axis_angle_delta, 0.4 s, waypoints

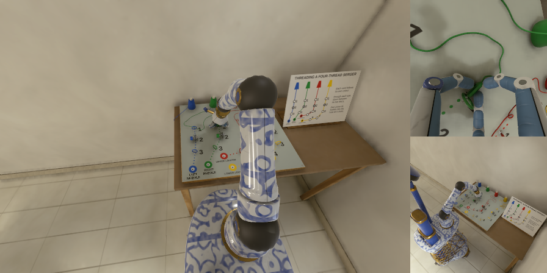R 641 -8 785, 39 0 -92, 44 -88 19, 20, tips 0 -18 132, 16 9 133, -16 9 133. Base. Head -6 51. Camera 15 142 1457, 62 -7 -78, -11 -99 0

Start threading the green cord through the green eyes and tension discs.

position: 0.0 0.0 0.8; gripper: 2.1; thumb: 0.0 0.0 0.0; index: 0.0 0.0 0.0; middle: 0.0 0.0 0.0
base: 0.0 0.0 0.0
head: 0.1 0.0
